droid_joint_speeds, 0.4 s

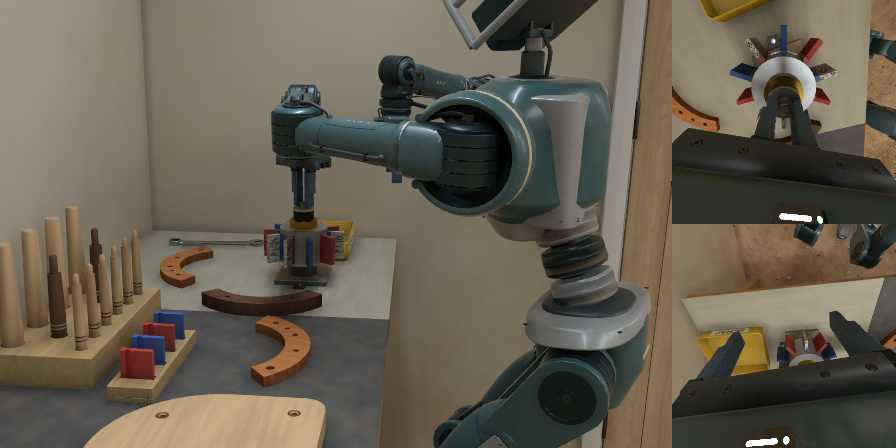R joints 92 50 -75 123 -79 103 -138, 361 -181 967, 1 0 -100, -53 85 0, 110. L joints 91 -3 -86 60 89 -94 -34, 511 -64 910, -1 0 -100, -99 11 1, 18. Torso joints 313. Base. Camera -347 1281 1271, 49 -84 -25, -86 -50 1

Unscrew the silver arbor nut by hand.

[0.02, -0.01, 0.01, -0.01, 0.03, 0.02, 0.00, 0.00, 0.03, -0.01, 0.00, -0.02, 0.02, -0.01, 2.23, 1.00, -0.012, 0.000, 0.000, 0.000]
